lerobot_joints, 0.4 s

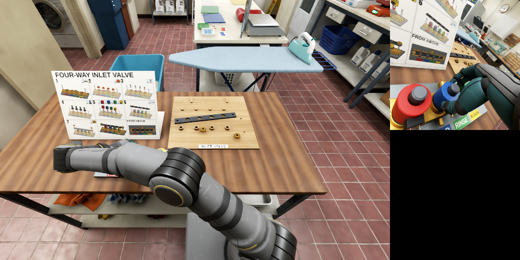R joints -61 47 15 64 -54 91 133, 361 417 945, 23 1 -97, 66 -73 15, 36, tips 13 15 104, 21 63 105, 5 62 105. Torso joints 511. Base. Camera 17 161 1480, 65 0 -76, 1 -100 0
{"j1.pos": -61.0, "j2.pos": 47.2, "j3.pos": 14.9, "j4.pos": 64.3, "j5.pos": -53.8, "j6.pos": 91.1, "j7.pos": 133.5, "grip.pos": 44, "thumb_x.pos": 12.7, "thumb_y.pos": 14.5, "thumb_z.pos": 104.2, "index_x.pos": 20.5, "index_y.pos": 63.4, "index_z.pos": 105.2, "middle_x.pos": 4.7, "middle_y.pos": 61.8, "middle_z.pos": 105.1, "t1.pos": 511.5, "forward.pos": 0.0, "left.pos": 0.0, "turn_left.pos": 0.0}

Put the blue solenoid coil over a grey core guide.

{"j1.pos": -61.0, "j2.pos": 47.1, "j3.pos": 14.9, "j4.pos": 64.1, "j5.pos": -53.8, "j6.pos": 91.2, "j7.pos": 133.2, "grip.pos": 51, "thumb_x.pos": 12.6, "thumb_y.pos": 11.4, "thumb_z.pos": 104.3, "index_x.pos": 20.5, "index_y.pos": 66.7, "index_z.pos": 105.3, "middle_x.pos": 4.7, "middle_y.pos": 65.3, "middle_z.pos": 105.3, "t1.pos": 511.5, "forward.pos": 0.0, "left.pos": 0.0, "turn_left.pos": 0.0}
